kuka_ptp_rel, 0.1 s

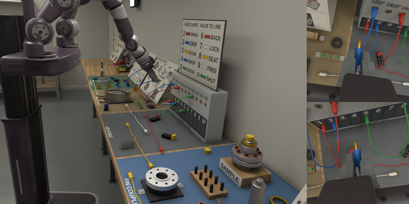R joints -25 38 22 92 35 -8 -27, 546 23 251, 54 17 -82, 30 -96 0, 13. L joints -7 13 42 101 59 -16 -37, 501 185 282, 54 17 -82, 30 -95 0, 13. Torso joints 910. Base. Camera 501 -1268 550, 3 95 -31, 100 -2 4

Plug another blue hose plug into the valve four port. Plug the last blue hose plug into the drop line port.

R: PTP_REL {A1 -0.02, A2 -0.39, A3 0.46, A4 -0.02, A5 -0.43, A6 -0.10, A7 0.45}
R: GRIP(0.0)
L: PTP_REL {A1 -0.05, A2 -0.29, A3 0.21, A4 0.10, A5 -0.15, A6 -0.07, A7 0.19}
L: GRIP(0.0)
SET_base({forward 17.5, left 5.5, turn_left 0.00})
